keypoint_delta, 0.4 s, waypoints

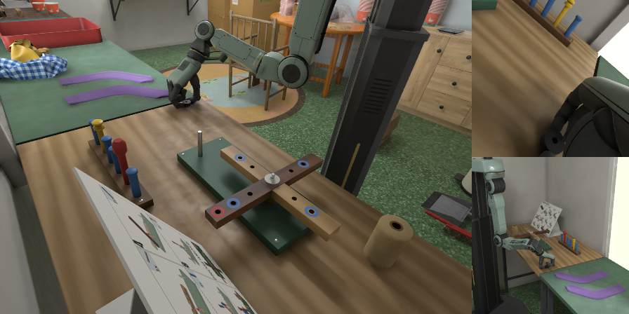R -161 448 919, 1 100 0, -71 1 -71, 16, tips 22 30 129, 23 78 131, 8 53 89, -13 48 79. Base. Camera 448, 3 59 81, 100 -5 0

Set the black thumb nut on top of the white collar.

R496472494487500489510500512t501509497i501491497m500499493r500500494 B500500500
